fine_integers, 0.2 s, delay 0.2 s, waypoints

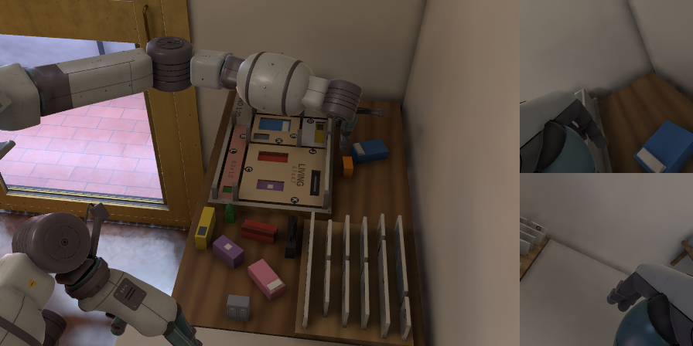R 651 -74 250, 0 -1 -100, 100 -5 1, 119, tips 21 -14 152, 30 130 154, 6 130 155. L 793 739 84, 3 10 -99, 26 -96 -9, 40, tips 21 -16 153, 21 -99 155, 9 -54 92. Base. Camera 947 -425 1042, -23 68 -70, 95 33 0
65132,-7421,24987,22730,21567,-21,11900,2129,-1355,15192,2994,12956,15361,574,13024,15452,79320,73918,8383,-30180,-3939,-604,3974,2130,-1641,15337,2148,-9920,15453,878,-5392,9239,0,0,0

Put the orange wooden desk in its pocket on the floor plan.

65139,-7387,25018,22676,21619,-59,11900,2125,-1353,15192,2996,12954,15362,572,13023,15453,82051,69049,5675,-31047,-4588,46,3970,2122,-1625,15337,2142,-9937,15454,880,-5393,9251,-14,45,3
